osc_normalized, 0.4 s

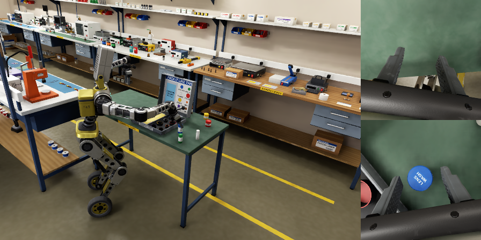R 619 -250 74, 47 5 -88, 10 -99 0, 61. L 291 339 252, 0 0 -100, 26 -97 0, 51. Base. Camera 6 -1975 1019, 30 85 -44, 95 -31 5

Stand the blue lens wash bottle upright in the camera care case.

[0.026, 0.001, -0.061, 0.000, 0.000, 0.000, -0.10, 0.000, 0.000, 0.000, 0.000, 0.000, 0.000, 0.08, 0.000, 0.000, 0.000]
